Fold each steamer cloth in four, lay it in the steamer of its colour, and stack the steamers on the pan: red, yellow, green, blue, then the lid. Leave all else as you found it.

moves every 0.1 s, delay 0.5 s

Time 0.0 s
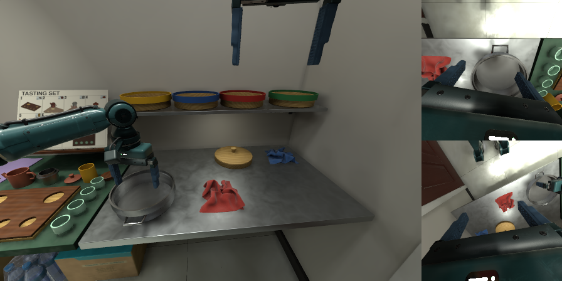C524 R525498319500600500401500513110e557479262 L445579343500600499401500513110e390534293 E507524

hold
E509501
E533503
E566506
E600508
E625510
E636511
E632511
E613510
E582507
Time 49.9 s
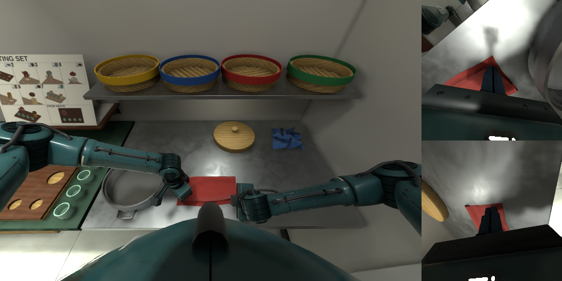C546 R526648315493586550495550413002e600574289 L471650315500600500429500570002e407557300 E500546

L497501494
L497501494
hold
R501501500 L499500499499501500500
L499500500
L499500500500500500500
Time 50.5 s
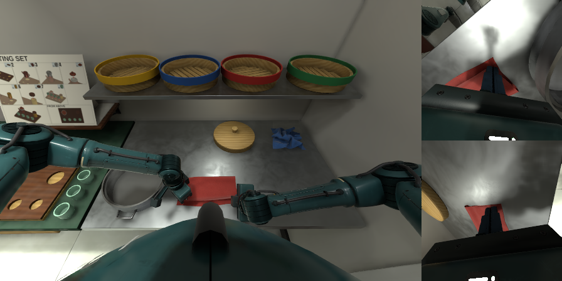C546 R526648315493586550496550414002e600574288 L470650314500600501429500571002e407557300 E500546

hold
hold
R500500500500500500518 L500500500500500500521
hold
hold
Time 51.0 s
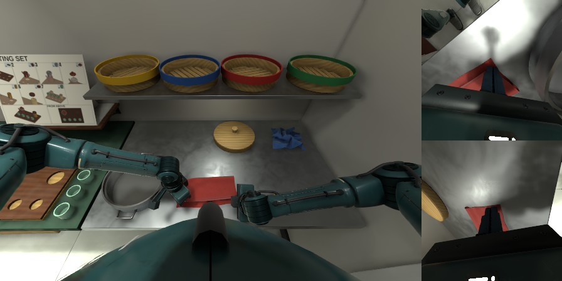C546 R526649315493586550496550414002e600574288 L470650312500600500430500571002e406557300 E500546

hold
hold
hold
R500495496 L500495500
R500490491 L499490500
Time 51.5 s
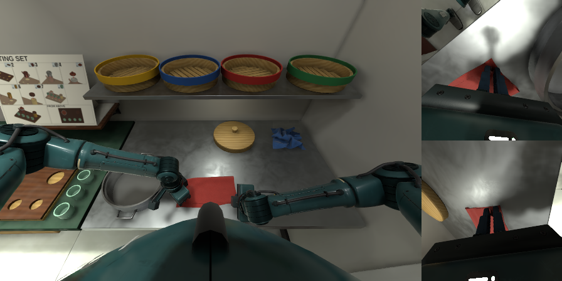C546 R526649315493586550496550414013e600574288 L469650312500600500429500571014e405557299 E500546

R501484488500500501500 L499484499
R501481486500501501503 L498481498500499501500
R502481488498504502500 L497480498500497501500
R503483492495507503504 L496480498500496500504
R505484495493510504500e507490500 L495481498500495500500e492487498
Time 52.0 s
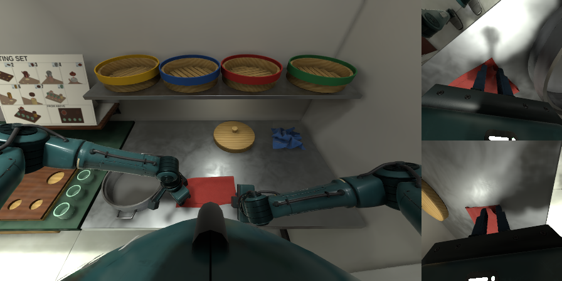C546 R526648315493586550496550414020e601574288 L469650312500600500430500571023e405557299 E500546

R506485495492512505503 L494482499500494500500
R508485495492512506500 L493483498500493500500
R509486496492512506500 L492484498499493500505
R510487497492512505500 L490484498499493500500
R511488497492512505505 L489485498500493500500
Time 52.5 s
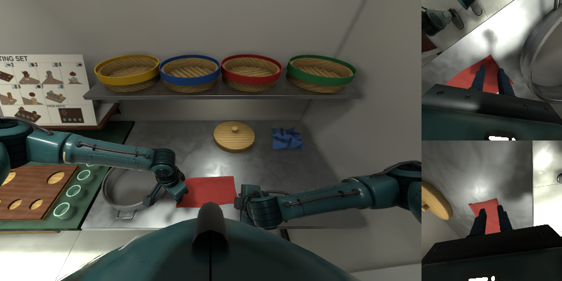C546 R527639309493587548490547412025e604571287 L468640311500600500427500569027e402552299 E500546

R512489497492512505500 L488486498500493500500
R513490497493512505500 L488486498500493500503
R511493498494509504500 L489489499500495500500
R509496499496507503500 L492493499500496500500
R505498500498504502500 L495497499
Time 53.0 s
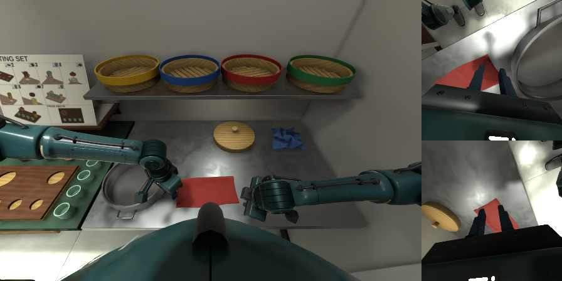C546 R532631306493593535465531411033e609567284 L464631311500600500419500558032e397547296 E500546

hold
hold
hold
B504500500
B515500500
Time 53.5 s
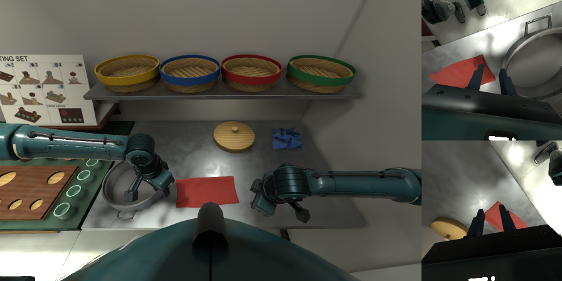C546 R537627305491596527448518416033e616562280 L459625310500600500413500550035e391544291 E500546

B527500500
B530500500
B520501500
hold
L500498497
hold
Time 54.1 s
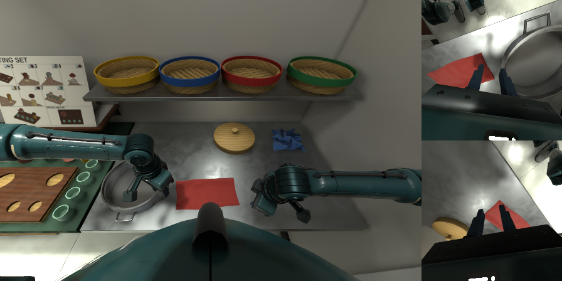C546 R537627306491596527448518417033e616562278 L458625310500600501413500550035e390544291 E500546

hold
hold
hold
R500491501500498499503
R500480503499496498505
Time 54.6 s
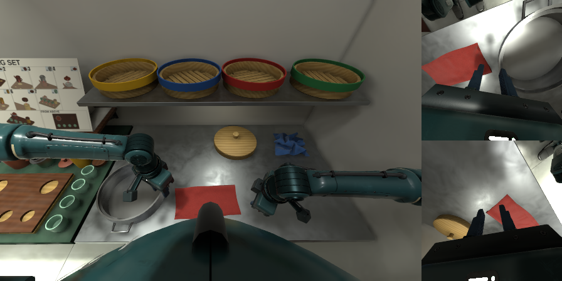C546 R538627305491596527448518416033e616562280 L458625310500600500413500550035e390544292 E500546

R500468507498494497500
R500460509497492496500
R500456510497491496500
R501456511497491496503
R501457513497491496500
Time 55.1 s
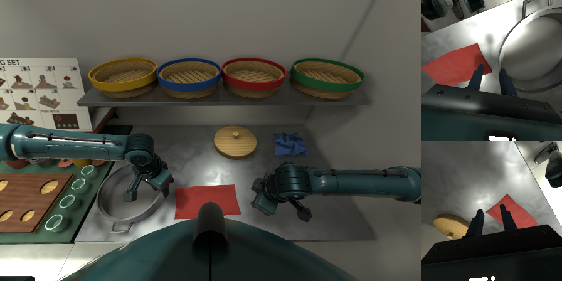C546 R537625305491596526450518415038e616562279 L458625310500600500413500550035e390544291 E500546

R500457514497491496500
R500458514497491495500e492474513
R501458515497491495504
R501459516497491496500
R501459516497492497500
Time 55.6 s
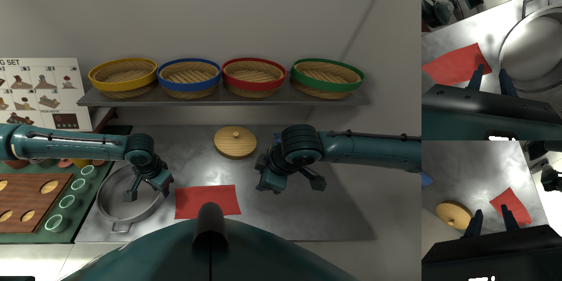C546 R538604310494598520464517408041e615552284 L458625310500600500413500550035e390544291 E500546

R501457517496493498500
R501455518496494499500
R501455519495494499500e489473507
R500455521495494499504e488464505
R500457523496494499500e487462503
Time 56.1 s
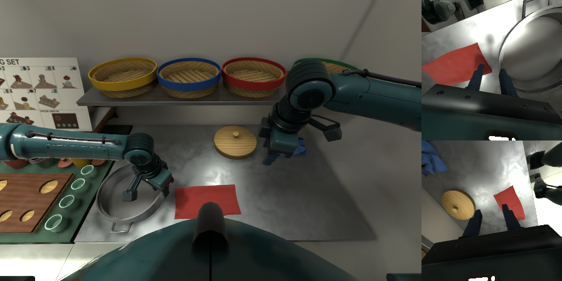C546 R538582318499599514481514403045e612539290 L458625310500600500413500550035e390544291 E500546

R501462524496494500500e485464502
R501471526496495500500e483471503
R501479529496495500500e481475504
R501487534
R502491539
